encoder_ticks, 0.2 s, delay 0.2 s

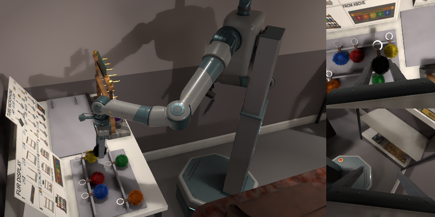R joints -32 10 -14 125 -150 69 -68, 260 -64 741, 24 55 -80, 96 -22 14, 128. L joints 5 63 0 80 58 -86 39, 465 725 881, 6 9 -99, 74 -68 -1, 55. Torso joints 830. Base. Camera -236 1556 1828, 35 -76 -54, -90 -44 5
1685,2159,1892,3474,340,2831,1276,128,2101,2762,2051,2963,2705,1071,2491,55,830,0,0,2048

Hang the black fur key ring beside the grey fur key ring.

1686,2159,1891,3474,339,2831,1276,128,1930,2708,2056,3338,2455,1078,2796,45,830,0,0,2048
